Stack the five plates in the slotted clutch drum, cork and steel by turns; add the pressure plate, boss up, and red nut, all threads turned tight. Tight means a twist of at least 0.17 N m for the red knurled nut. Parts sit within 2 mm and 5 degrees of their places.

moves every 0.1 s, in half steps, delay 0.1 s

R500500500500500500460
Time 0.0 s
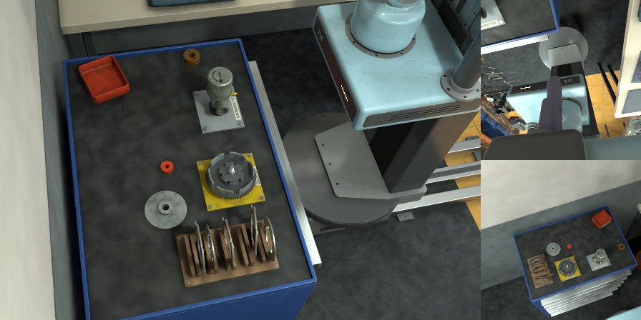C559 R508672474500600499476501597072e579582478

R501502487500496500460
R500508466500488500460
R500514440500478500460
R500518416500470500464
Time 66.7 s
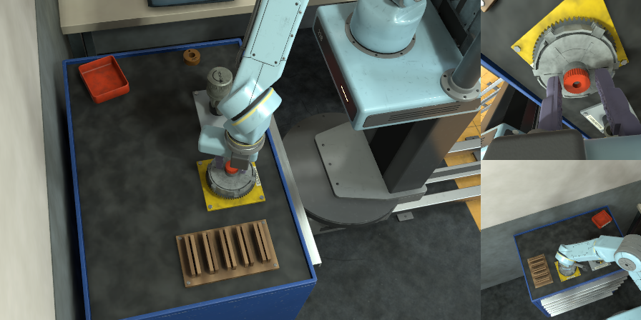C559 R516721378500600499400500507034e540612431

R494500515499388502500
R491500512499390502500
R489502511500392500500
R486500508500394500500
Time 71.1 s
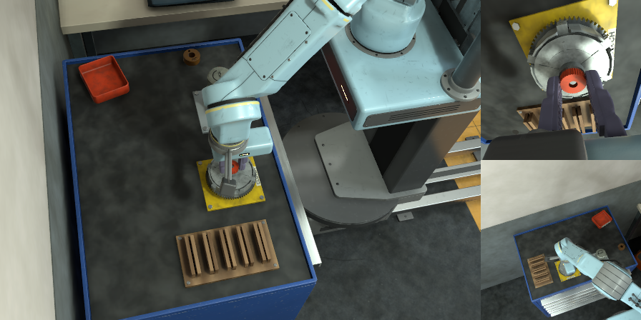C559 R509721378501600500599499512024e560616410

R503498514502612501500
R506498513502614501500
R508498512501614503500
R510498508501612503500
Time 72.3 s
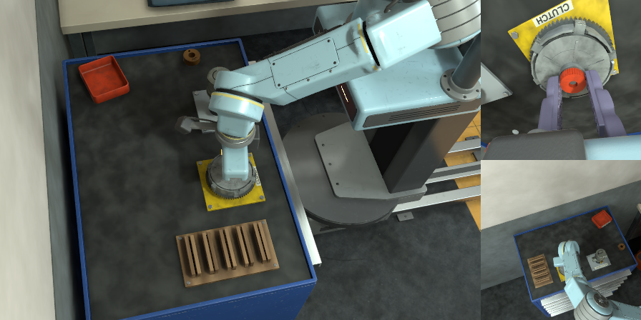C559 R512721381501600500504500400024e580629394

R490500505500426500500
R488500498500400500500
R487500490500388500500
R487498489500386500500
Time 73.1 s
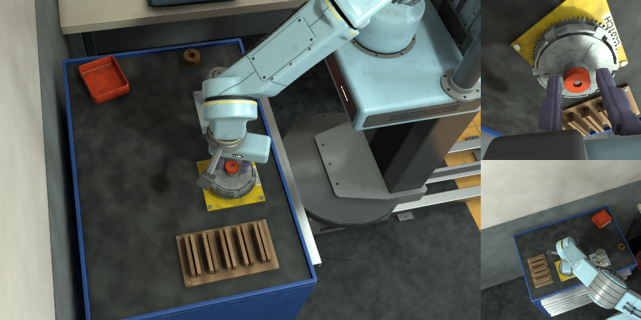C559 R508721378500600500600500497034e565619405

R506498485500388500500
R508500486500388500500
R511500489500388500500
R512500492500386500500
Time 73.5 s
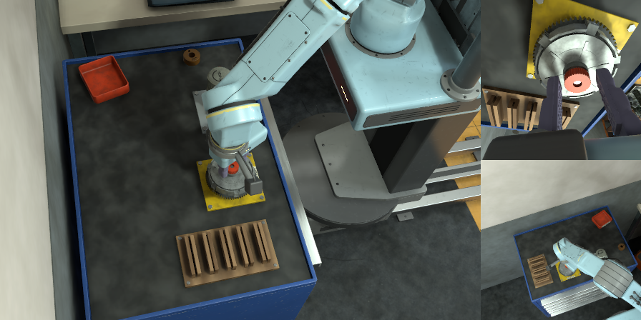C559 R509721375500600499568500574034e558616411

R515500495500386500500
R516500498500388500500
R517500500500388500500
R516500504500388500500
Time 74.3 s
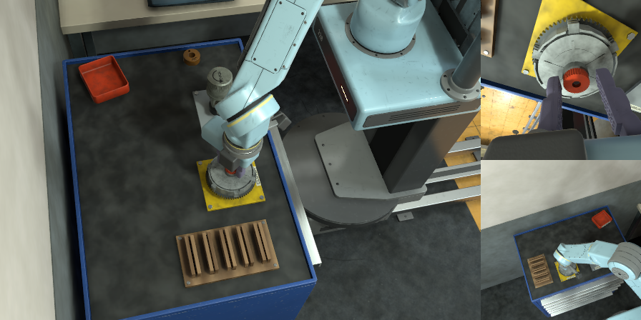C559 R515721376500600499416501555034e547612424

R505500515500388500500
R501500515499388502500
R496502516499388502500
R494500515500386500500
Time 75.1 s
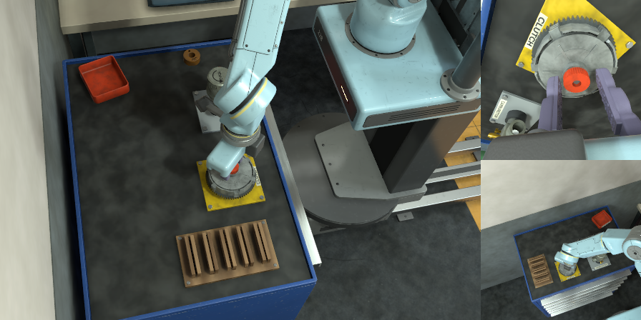C559 R514721382500600499458499409034e532614439

R486500503500394500500
R486500499500398500500
R487500495500408500500
R492502493500422500500
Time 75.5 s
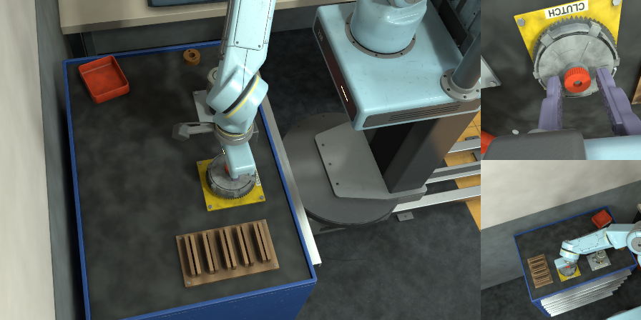C559 R511721382501600499535499406034e525618444

R497500492499450502500
hold
hold
hold
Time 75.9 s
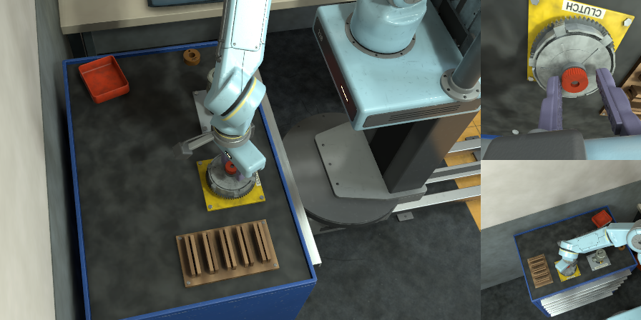C559 R510721381500600499562499421034e523620445

R504500501501520498466
R506500500503542499500
R509500499503568499500
R510500502501592498500
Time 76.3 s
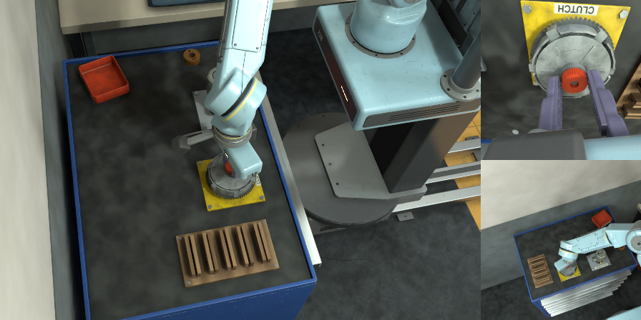C559 R511721381501600500543500410024e524620444

R510500502500604500500
R511500500502608501500
R511500498502606501500
R510500495502608501500
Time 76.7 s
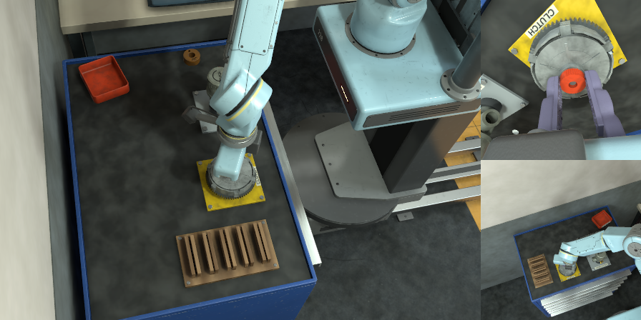C559 R513721381501600500467500406024e529616440

R509500493502610501500
R507500492502612501500
R506500490501612498500
R504500489501614498500
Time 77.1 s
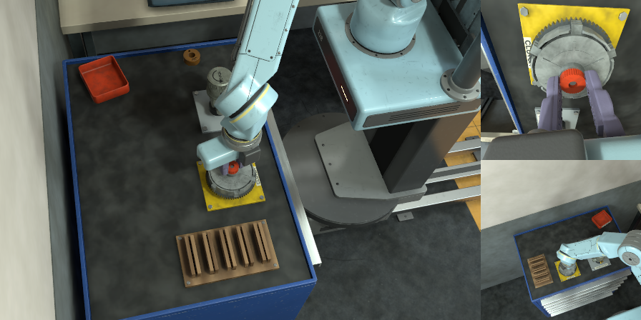C559 R515721379501600500408501462024e537613434

R500500489503614499500
R498500489503614499500
R495500490502612501500
R493500491500614500500
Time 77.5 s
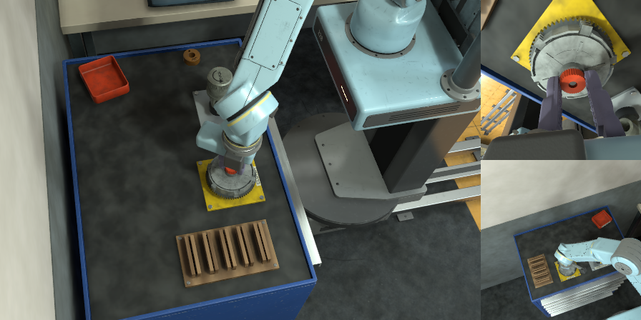C559 R515721377501600500411501545024e543612427

R492500493500614500500
R490500494502614501500
R489500496502612501500
R487500499502612501500
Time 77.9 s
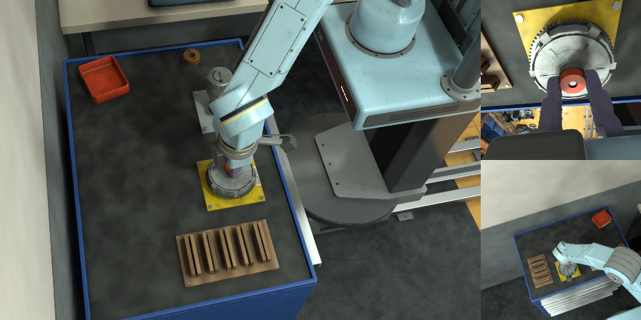C559 R513721375501600500477500597024e550613420

R489500502502612501500
R490500505502612501500
R491500507502612501500
R493500508502612501500
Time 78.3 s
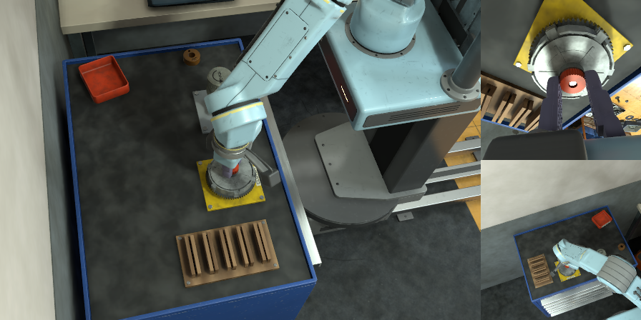C559 R510721376501600500559500581024e556615414

R494500510502612501500
R496500511500614500500
R498500512500612500500
R502500511500612500500
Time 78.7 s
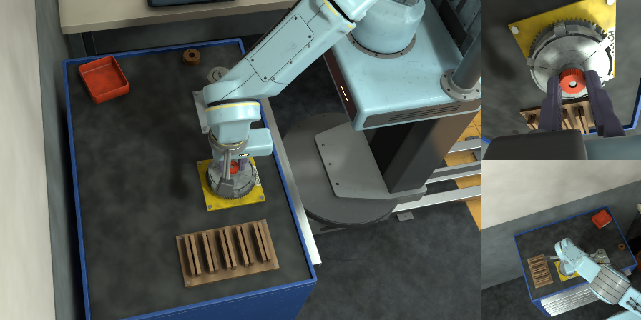C559 R509721378501600500600499508024e563617408

R504500512502614501500
R506500511502612501500
R507500509502612501500
R510500508502612501500
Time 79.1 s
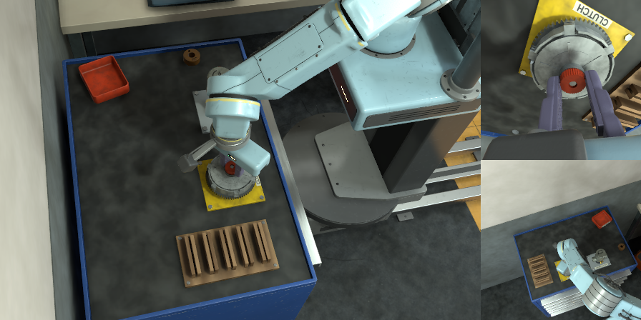C559 R510721380501600500571499430024e570621401

R511500504502602501500
R509500504502582501500e536532469
R506500502502552501500e529528475
R502500501502522501500
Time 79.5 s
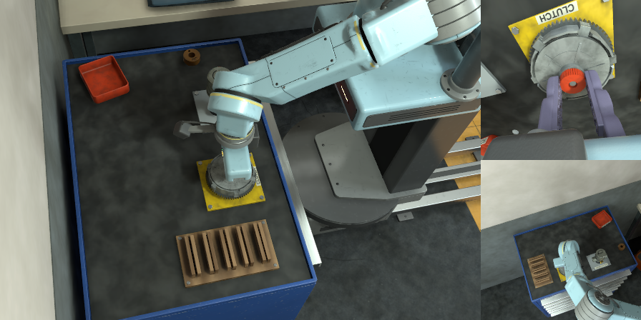C559 R512721381501600500509500400024e579628395

hold
hold
R499500504500480500510
R493500506500456500500
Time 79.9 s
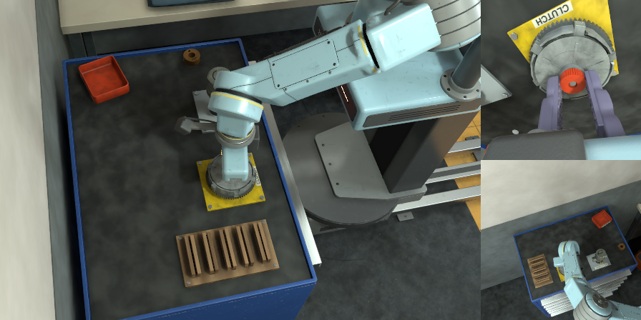C559 R512721381501600500506500400024e580629393

R490500503499426502500
R487500495497400501500
R487500490498390499500
R487500489500388500500
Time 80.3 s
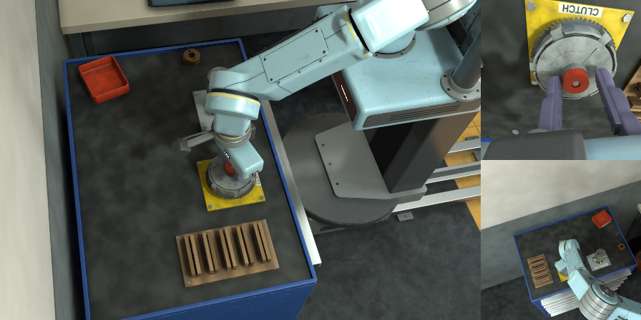C559 R509721381501600499562498422034e574624398

R492500486500386500500
R494498487500388500500
R499500487500388500500
R502500484500388500500
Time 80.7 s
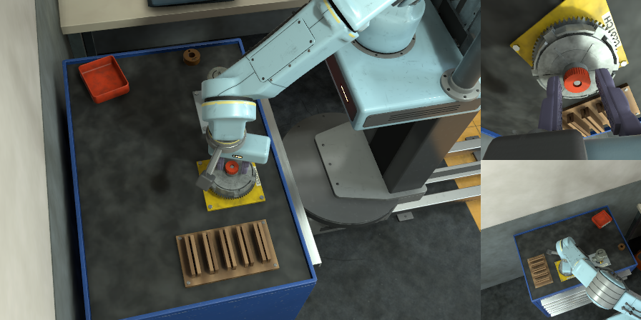C559 R508721378501600500600499497034e566620405

R504500484498388499500
R507500488498388499500
R511500489499388502500
R513498490499392502500
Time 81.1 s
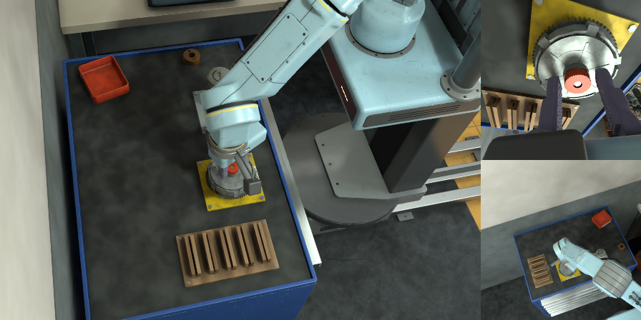C559 R509721375501600499568500574034e558617411

R511500498500408500500
R509500504500428500500
R506500502500462500500
R502500501500488500500
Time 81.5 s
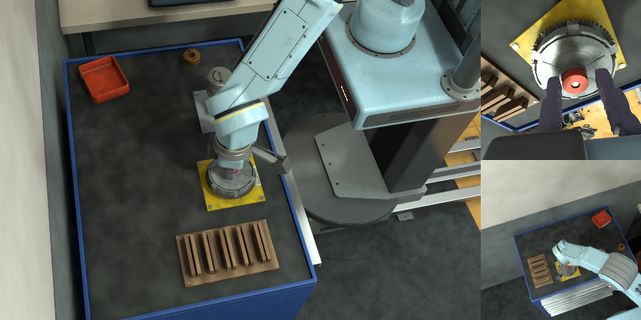C559 R511721375501600499511501599034e554614416

hold
hold
R499500502502516501466
R499500504502532501500
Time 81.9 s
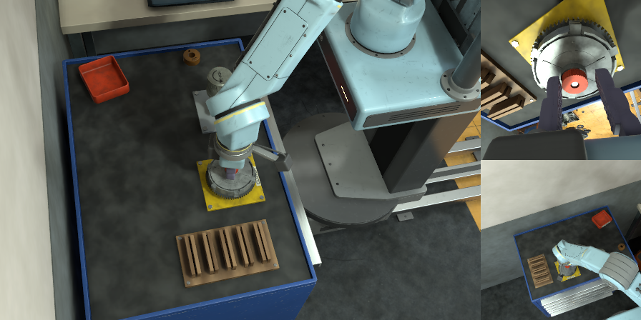C559 R511721375501600499511501599034e553614416

R497500503502552501500
R494500504500570500500
R494500504500568500500
R497500503500554500500
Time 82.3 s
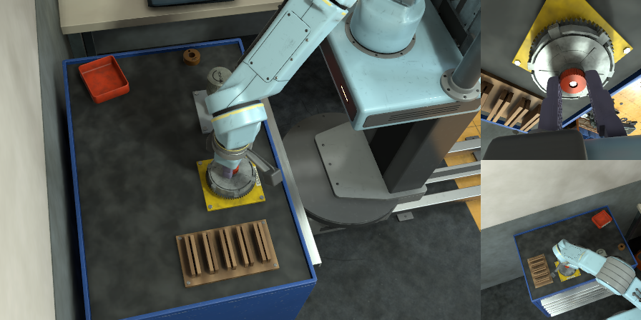C559 R510721376501600500551500586024e557615413

R497500503500548500500
R497500503500544500500
R499498504500542500500
R499498504500542500500
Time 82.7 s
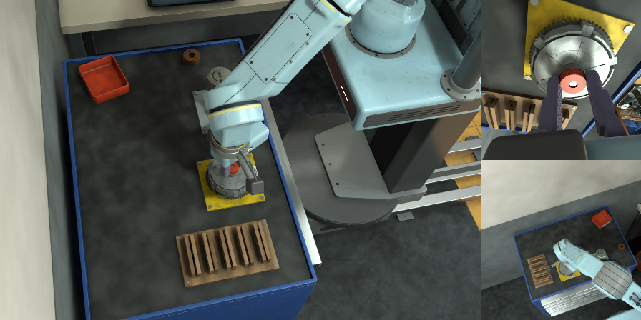C559 R510721376501600500578500562024e559616411

R499498504500542500500
R499498504500540500500
R499498504500542500500
R500498504500542500500
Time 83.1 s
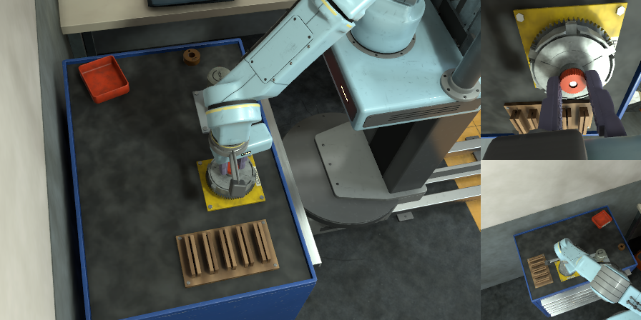C559 R509721377501600500594499535024e562617408

R500498504500542500500
R500498504500542500500
R500498504500542500500
R500498504502542501500
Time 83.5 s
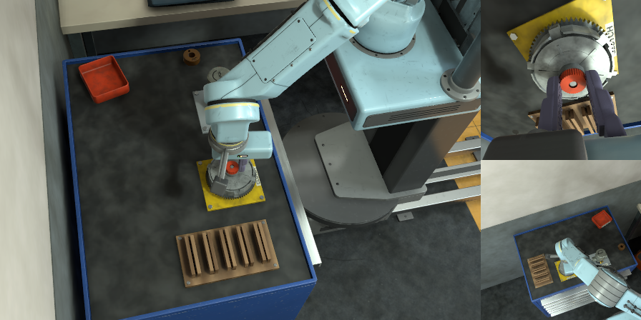C559 R509721378501600500600499503024e564618406

R500498504502542501500
R503498503500540500500
R501498503500530500500
R502498501500520500500
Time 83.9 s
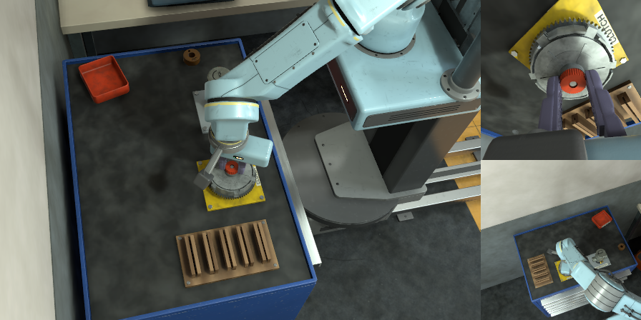C559 R509721379501600500596499474024e567620404

R502498501500516500500
R502498501500516500500
R502498501500516500500
R502498501500514500500
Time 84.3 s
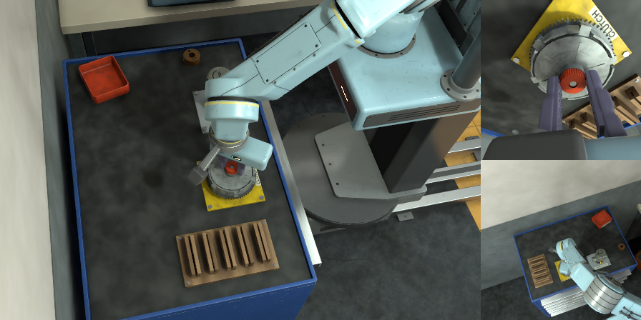C559 R509721379501600500593499462024e569621402

R502498501500514500500
R502498501500516500500
R502498501500516500500
R502498501500516500500
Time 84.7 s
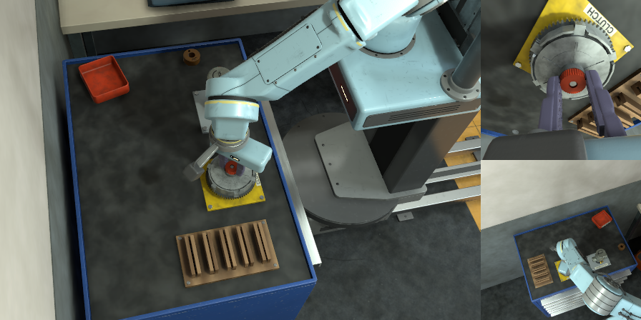C559 R509721379501600500588499453024e570621402

R502498501499516502500
R502498501499516502500
R502498501500514500500
R502498501500514500500
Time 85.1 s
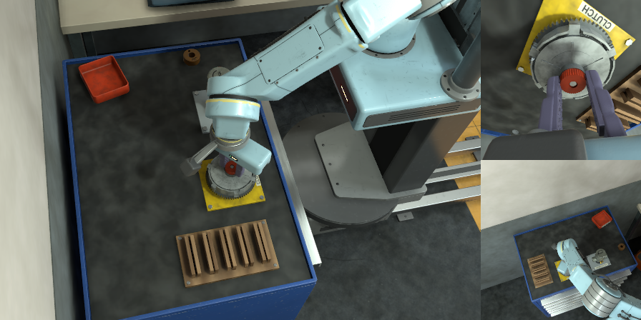C559 R509721380500600500582500443024e571622401

R502498501500516500500
R502498501500516500500
R502498501500516500500
R504498501500516500500
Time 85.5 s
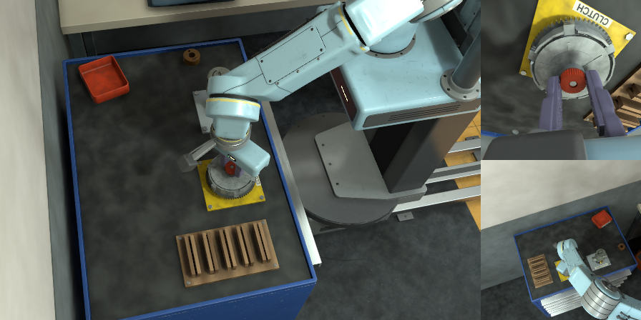C559 R509721380500600500576500435024e572623400

R504498501500516500500
R502498501500516500500
R502498501500514500500
R502498501500514500500
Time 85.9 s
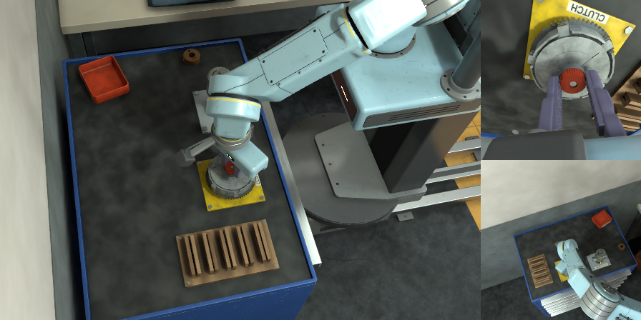C559 R510721380500600500568500427024e573623399

R502498501500516500500
R502498501500518500500
R504498501500526500500
R506498502500536500500
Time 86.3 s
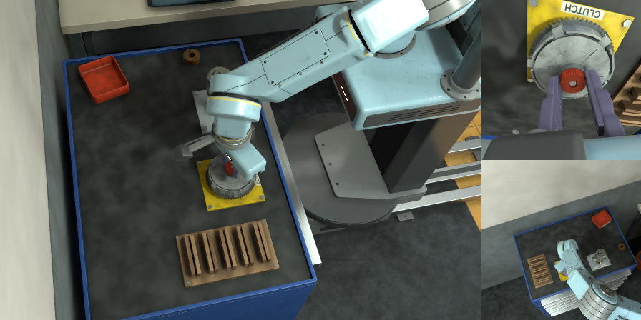C559 R510721380500600500559500419024e574624398

R504498501500532500500
R504498501500522500500
R502498501500516500500
R500500500500496500500
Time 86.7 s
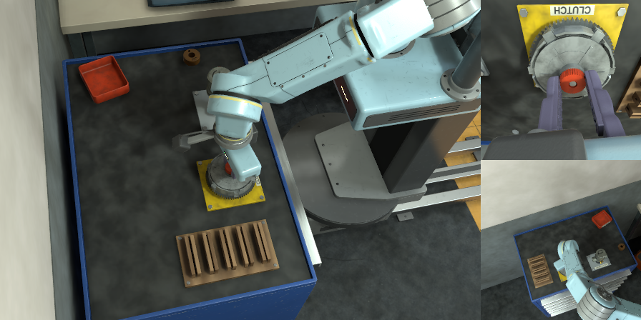C559 R511721381501600500542500409024e576626396

hold
hold
hold
hold
R500500500500498500519
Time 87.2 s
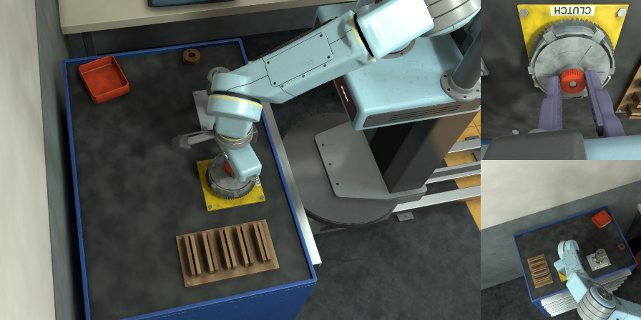C559 R511721381501600500544500410024e576626396

hold
hold
hold
hold
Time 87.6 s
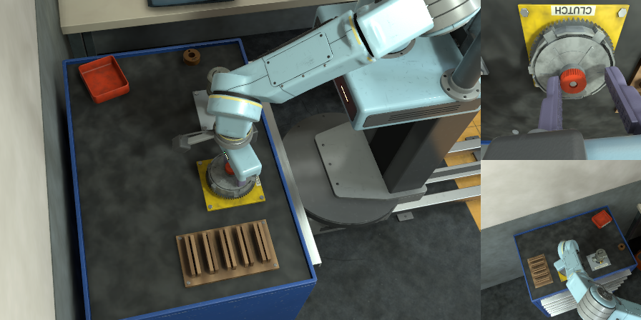C559 R511721381501600500544500410043e576626396

hold
R500498500
R499488502
R498476506
R498460506
R503446503
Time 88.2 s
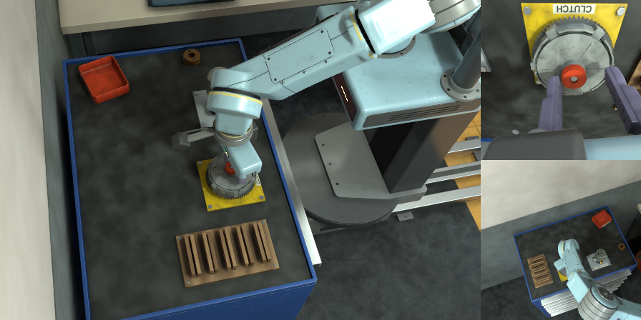C559 R510719381501600500545500410043e577624398

R514434501
R525430503
R526436504
R525450501
